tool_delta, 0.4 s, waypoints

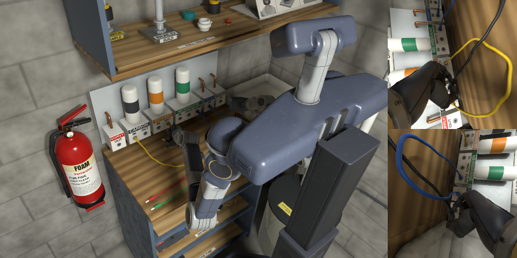R 227 949 1277, 1 68 73, -100 0 1, 2, tips 18 34 107, 18 57 108, 7 45 62, -11 43 56, -22 42 50. L -109 949 1025, -70 68 22, -30 -1 -95, 1, tips 18 -35 106, 18 -57 108, 7 -45 62, -10 -43 56, -22 -42 50. Base. Camera 1040, 1 65 76, 100 -1 0

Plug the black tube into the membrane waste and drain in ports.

R478517518477500478498t502524484i505478484m500500500r500500500l501499501 L512406480524501521499t503478485i505521485m500501501r500500500l501500500 B500500500
